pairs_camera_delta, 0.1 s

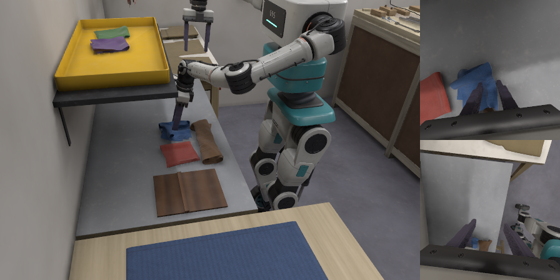R -64 -416 1499, -9 89 46, 97 -2 23, 80. L -149 -68 1406, -26 82 51, -11 -55 83, 41. Base. Camera 756, 1 -83 -56

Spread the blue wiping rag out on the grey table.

R: position x=+0 y=+0 z=+0 | L: position x=-1 y=-4 z=+6 rotation rx=+0.2 ry=+0.0 rz=+0.0 grip=+10 | base forward=+0 left=+0 turn_left=+0.0
